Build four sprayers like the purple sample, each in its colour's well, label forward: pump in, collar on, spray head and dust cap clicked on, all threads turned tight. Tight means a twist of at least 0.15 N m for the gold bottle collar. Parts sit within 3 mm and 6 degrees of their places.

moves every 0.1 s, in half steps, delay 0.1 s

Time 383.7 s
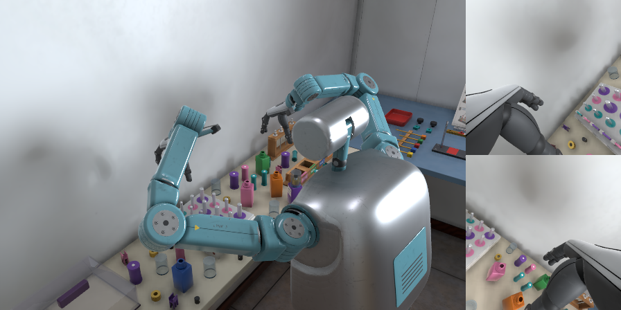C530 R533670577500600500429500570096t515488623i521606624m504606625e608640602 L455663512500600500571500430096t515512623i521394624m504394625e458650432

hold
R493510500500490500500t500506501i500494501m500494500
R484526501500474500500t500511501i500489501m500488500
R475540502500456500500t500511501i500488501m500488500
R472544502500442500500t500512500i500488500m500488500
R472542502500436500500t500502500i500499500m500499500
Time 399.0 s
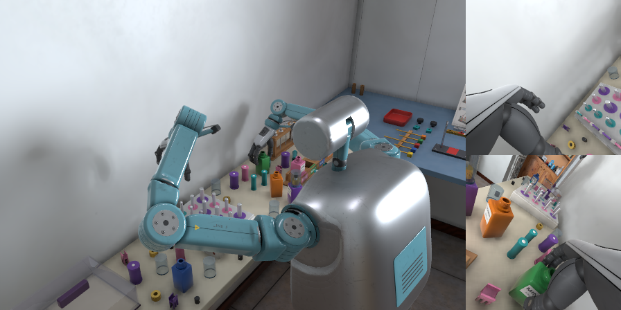C530 R525726632500600500420500440055t516512625i521583626m504582625e599680608 L455663512500600500571500430083t515503624i521405626m504403625e458650432

Ri500495500m500495500 Lt500498500i500501500m500501500
Rt500504500i500495500m500495500 Lt500491500i500505500m500504500
Rt499504500i500495500m500495500 Lt500496500m500504500
Rt499504500i500494500m500495500 Li500504500m500505500
Rt500499500i500494500m501500500 Lt500499500m500501500
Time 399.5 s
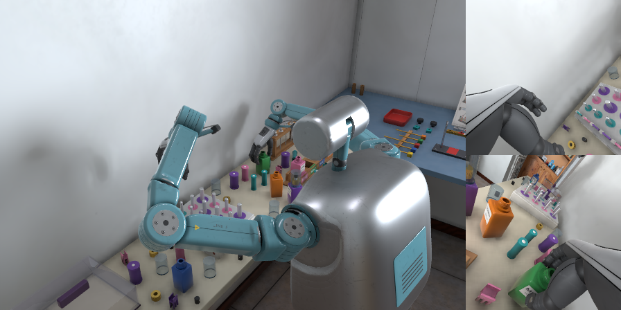C530 R525726632500600500420500440043t516517625i521576626m504574625e599680608 L455663512500600500571500430061t515490625i521415626m504413625e458650432

Rt500501500i500499500m500499500 Lt500491500i500506500m500503500
Rt501509499i500496499m500497499 Lt500499500i500501500m500502500
Rt501518497i500492498m500495499 Lt500495500i500504500m500503500
Rt502522495i500487497m500493498 Lt500504500i500498500m500501500
R500484500 L493504493
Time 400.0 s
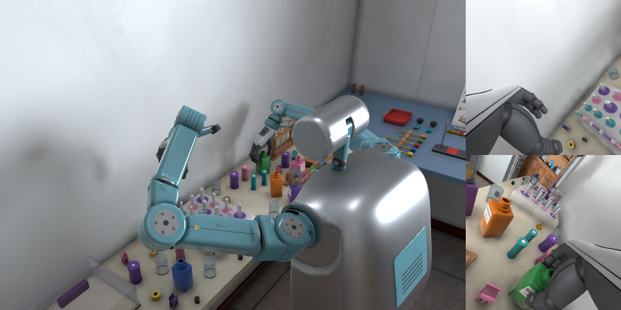C530 R525726632500600500420500440040t515518625i521573626m504573625e599680608 L455663512500600500571500430053t515486625i521419626m504417625e458650432

R499456498i500486497m500491498e506474501 L478514478m500499500
R496428486t501520496 L457524461
R491414468 L439534444
R485418448500500500500 L430542434
R479430432 L425544430
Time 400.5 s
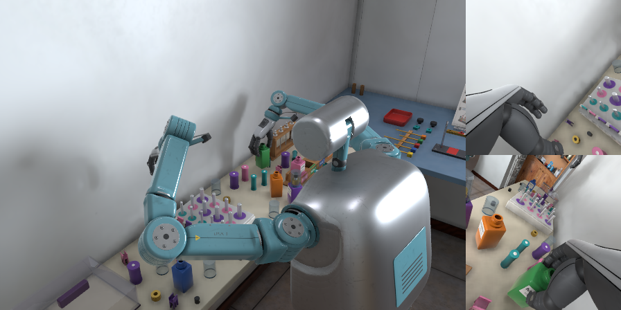C530 R524713629500600500420500440039t516519624i521572626m504573626e601673609 L447667504500600500571500430056t515489625i521417626m504417625e459655424

R477440422 L424544428
R476444417e504472499 L425544430500502500500
R477446415e501470497 L425544430
R475448416e492472496 L425544430
R475448416 L425544430
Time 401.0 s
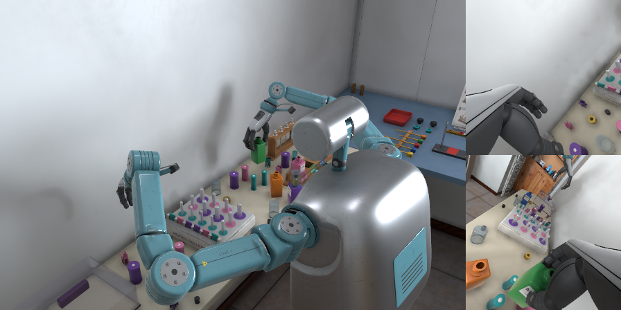C530 R518697608500600501419500441039t516519624i521572626m504572626e602666609 L427679486501600500570500429057t515489625i521417626m504417625e465665408

R475448416 L423546431
R476452424 L423544431
R482462440 L425544430
R489474462 L425544430
R495488482 L425544430499502503500
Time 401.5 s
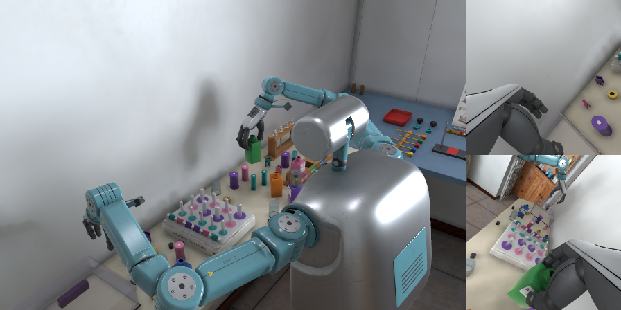C530 R512684588500600501420500441039t516519624i521572626m504572626e597659607 L407691467501600500570500429057t515489625i521417626m504417625e469669401

L426544432
L426544432
L431542435
L439536444
L455526458
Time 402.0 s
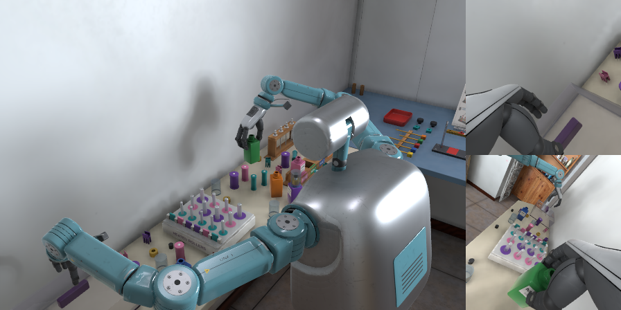C530 R512683586500600500420500441039t516519624i521572626m504572626e596659607 L387703448500600500570500428057t515489625i521417626m504417625e467670404

L471516474
L486508486
hold
hold
hold
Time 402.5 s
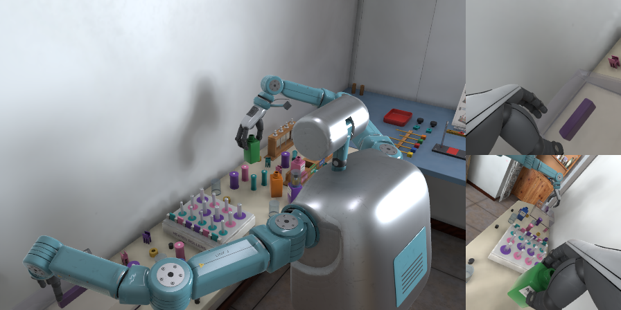C530 R512683586500600500420500441039t516519624i521572626m504572626e596659607 L380707442500600500570500428057t515489625i521417626m504417625e464670409

B500498500
B499491502
B497481504
B495470506
B494460508
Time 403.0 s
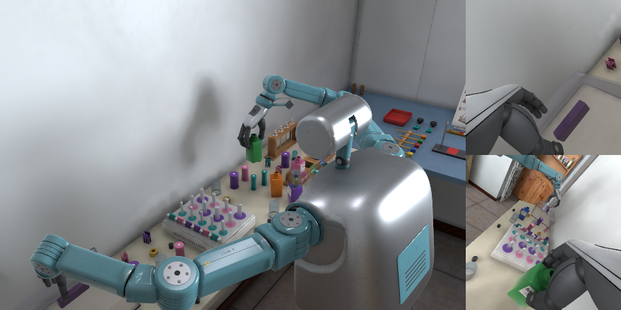C530 R515683588500600500420500440039t516519624i521572626m504572626e598659609 L385707443500600500570500429057t515489625i521417626m504417625e467670411

L501498502 B494453510
B493446512
B492441513
B491437513
B491434513
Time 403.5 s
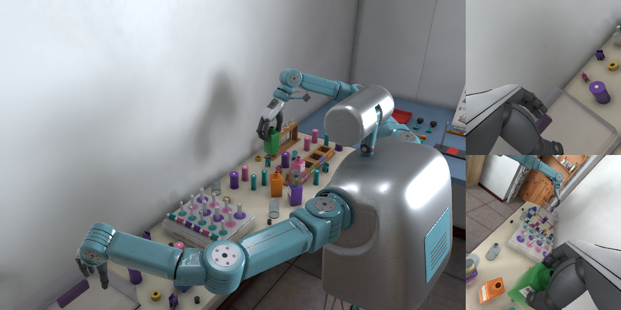C530 R533683603500600500423500437039t516519624i521572626m504572626e614659626 L409707453500600500573500432057t515489625i521417626m504417625e491670422

B491433514
B491435514
B492437513
B492441512
B493446511
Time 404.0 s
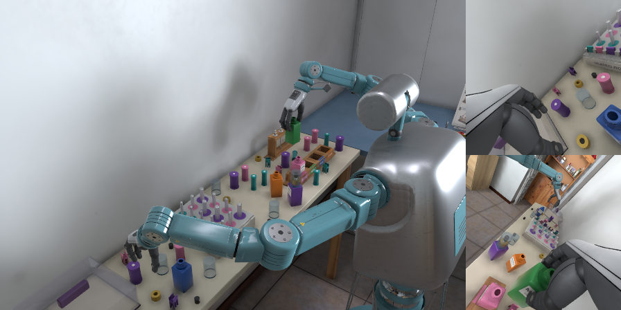C530 R555682622500600500426500433039t516519624i521572626m504572626e635659650 L439707466499600500577500436057t515489625i521417626m504417625e522670440

B494453510
B495461509
B496471507
B497480504
B498490502
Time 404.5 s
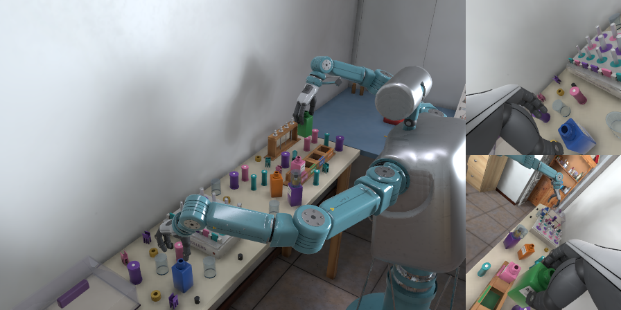C530 R568683635500600500428500430039t516519624i521572626m504572626e647659666 L456706475499600500579500438057t515489625i521417626m504417625e543670453

hold
hold
hold
hold
hold
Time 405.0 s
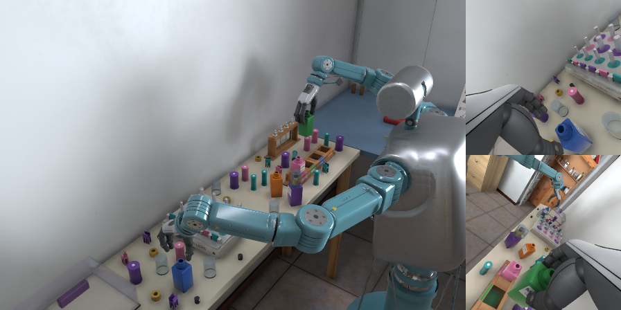C530 R568683636500600500428500430039t516519624i521572626m504572626e649659668 L457707475500600500579500439057t515489625i521417626m504417625e545670454

R500500500
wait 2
L502522506
L501544509
L502558506
L501560502
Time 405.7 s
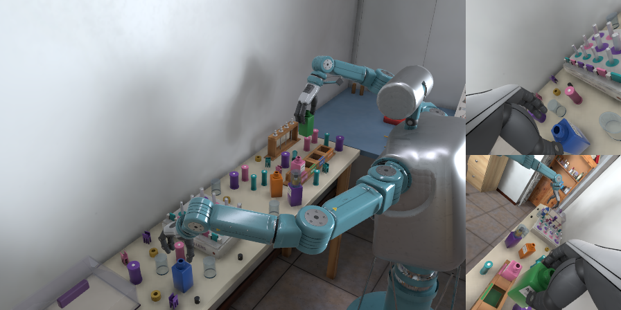C530 R568683636500600500428500430039t516519624i521572626m504572626e649659668 L458711476500600500579500439057t515489625i521417626m504417625e545671453

L500554500
L500542500
L500524500
hold
hold
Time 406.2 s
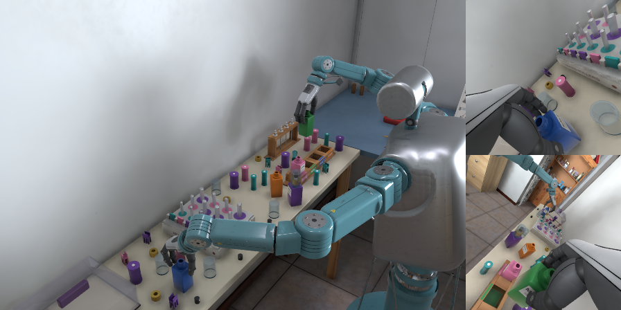C530 R568683636500600500428500430039t516519624i521572626m504572626e649659668 L458723477500600500579500439057t515489625i521417626m504417625e546674453

hold
Lt500495500i500505500m500505500
hold
Lt500495500m500505500
Lt500496500i500505500m500505500
Lt500496500i500506500m500505500
